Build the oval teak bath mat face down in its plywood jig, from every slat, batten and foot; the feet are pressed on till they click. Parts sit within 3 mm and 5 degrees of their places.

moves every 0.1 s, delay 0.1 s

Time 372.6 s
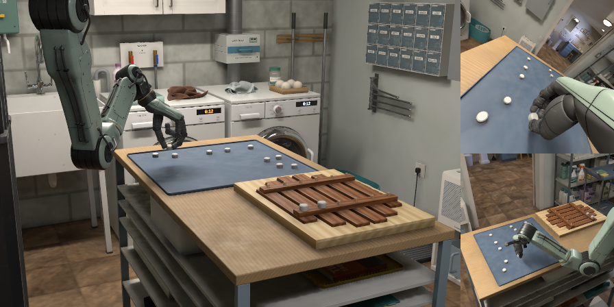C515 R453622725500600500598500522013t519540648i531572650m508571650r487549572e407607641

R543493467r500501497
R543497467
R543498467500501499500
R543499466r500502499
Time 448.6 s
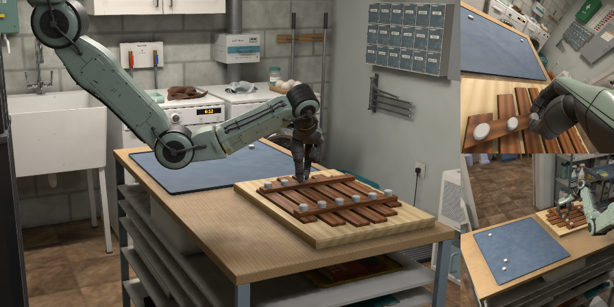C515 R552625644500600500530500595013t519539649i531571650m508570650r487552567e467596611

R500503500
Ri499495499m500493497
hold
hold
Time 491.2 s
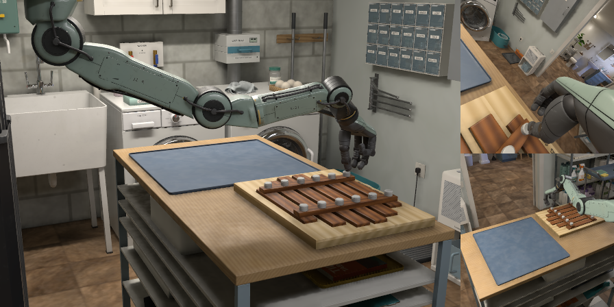C515 R592623664500600500574501567024t520535648i531578650m508578650r487548579e490574626

R500502500t498486502i500510500m500510500
R500482500t499480501i500511500m500511500
R498460499t500476500i500511500m500511500
R492445497t501491499
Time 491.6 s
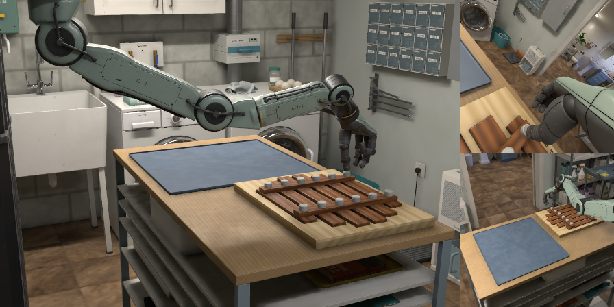C515 R593621664499600499574501567046t518523650i531588650m508588650r487548579e490575626

R486447495t501500499
R479465494
R472483492
R471492491
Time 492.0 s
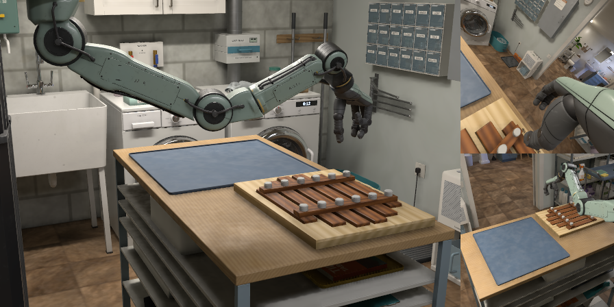C515 R587599663501600500574499567061t519515649i531595650m508595650r487548579e489576625

R475496492t500501500
R483500494
R493502497
hold
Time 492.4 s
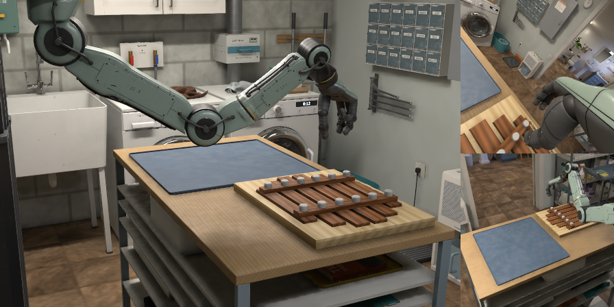C515 R576597659501600500574499567060t519516648i531595650m508595650r487548579e484585623

hold
hold
R499502500
R499509500e500509501
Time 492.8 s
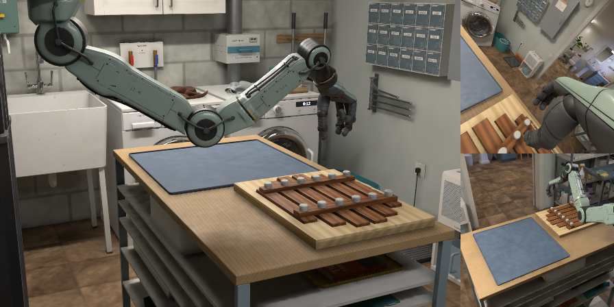C515 R576597659500600500574500567060t519516648i531595650m508595650r487548579e484585623

R500517501e500518501
R500522501e500522501
R501522500e500521500
R500519499e500520500
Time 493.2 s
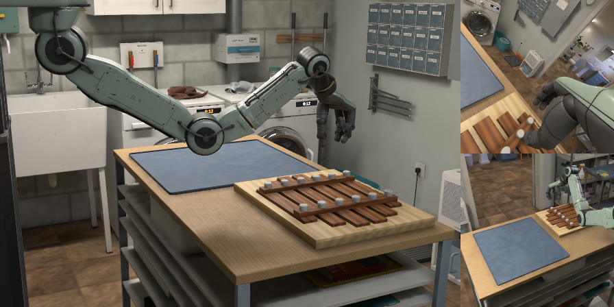C515 R576604659500600500574500567060t519516648i531595650m508595650r487548579e484591623

R500512499e501514500
R500504500
hold
hold
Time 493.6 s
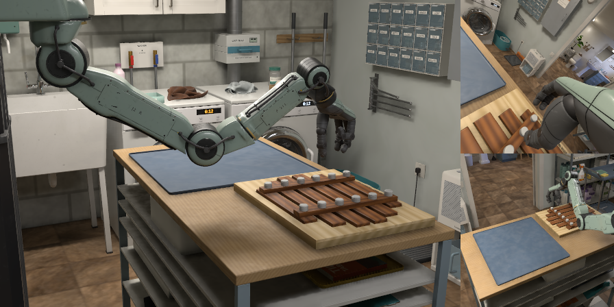C515 R576610659500600500574500567060t519516648i531595650m508595650r487548579e485597623

hold
hold
R507501492500501500500t500503500i500497500m500497500
R513501484500503500500t500506500i500494500m500493500
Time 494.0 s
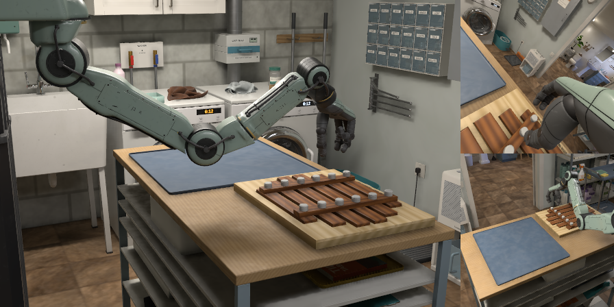C515 R576610659500600500574500567060t519516648i531595650m508595650r487548579e484597623

R518501478500509500500t500510500i500491500m500490500
R520503475500515499500t500511500i500489500m500489500
R522502475500517499500t500510500i500489500m500489500
R521502475500518499500t500509500i500495500m500495500
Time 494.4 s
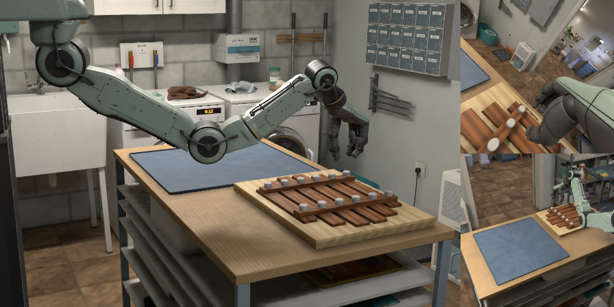C515 R584611649500600500584500554038t519527649i531584650m508584650r487548579e486595620

R521501474500518499500t500502500i500496500m500496500
R521502474500518499500t500503500
R522502475500518498500t500501499m500497499
R522502475500518498500t500506499i499496499m500496499r500501498
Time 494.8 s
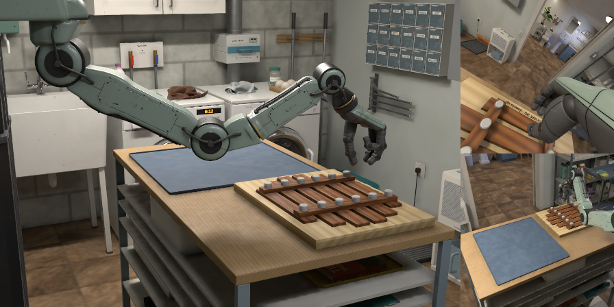C515 R594611637501600501596499529027t520532649i531579650m508578650r487548579e489592617

R522502475500518498500t500501500i500499500m500501500r500500501
R522502475499518499500t500501500i500499500m500499500r500500501
R522503474499518499500t500498501i500502501m500502501
R521504475499517498500i500501500m500501500
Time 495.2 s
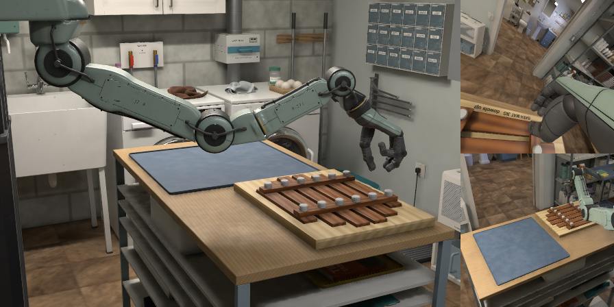C515 R604612626502600500600498501023t520535648i531577650m508577650r487548580e492586616

R520506476499513498500
R518507479500509499500
R511509487500505499500
R504509496
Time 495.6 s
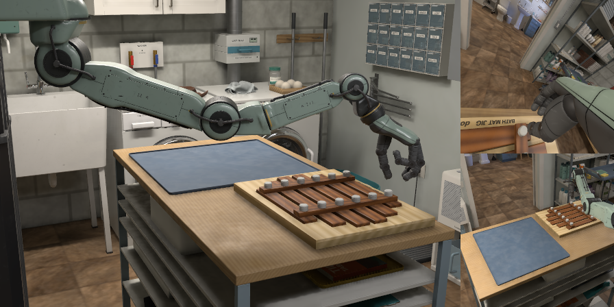C515 R612615616503600500599497484025t519534649i531578650m508578650r487548580e496578613

R500506501
R500502501
hold
hold
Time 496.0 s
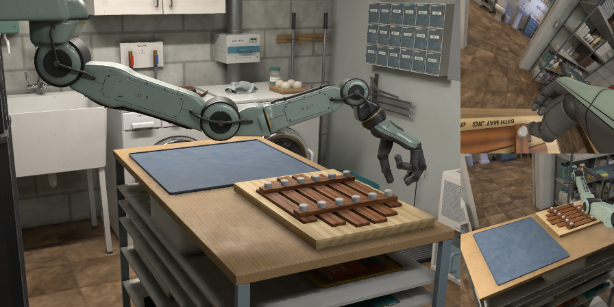C515 R612618615504600499599496483025t519534649i531578650m508578650r487548580e495578613

R500506500
R500513501
R500513501
R500510500
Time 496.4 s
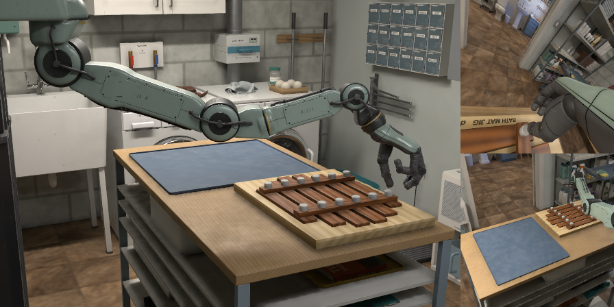C515 R613621615504600499599496483025t519534649i531578650m508578650r487548580e495579613

R500512499
R500516500
R500522500
R500526500
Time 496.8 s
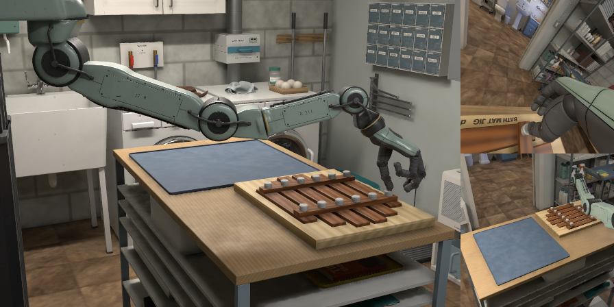C515 R612623616504600500598496483025t520535648i531578650m508578650r487548580e495578613

R500527499
hold
hold
hold
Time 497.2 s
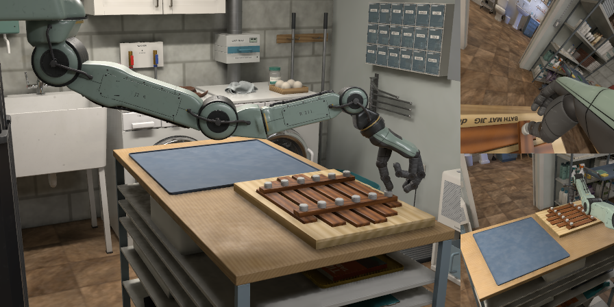C515 R612623616504600500599496483024t520535648i531578650m508578650r487548580e495578613

R501515500t500493501i500504500m500504500
R501502500t500488501i500508500m500508500
R501481500t499482501i500511500m500511500
R498459500t499478500i500511500m500511500
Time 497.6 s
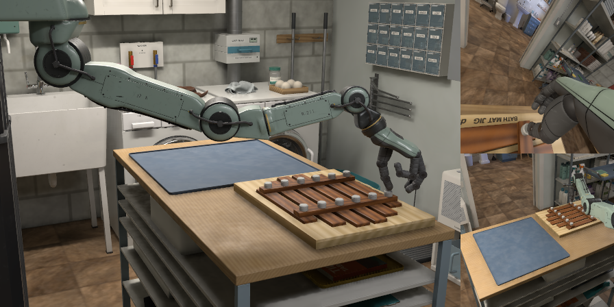C515 R613622615502600500599498483036t520529649i531583650m508584650r487548580e495578613

R492444500t500488500i500510500m500510500
R486447499t500497500
R480466499
R474484498
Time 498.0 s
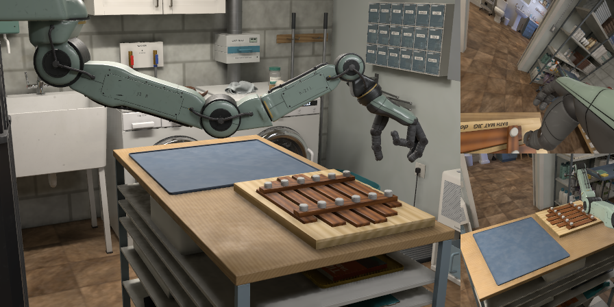C515 R608600615505600499598495483061t519515649i531595650m508595650r487548580e496576613

R471492498t500501500
R473495499
R480499499
R490502499
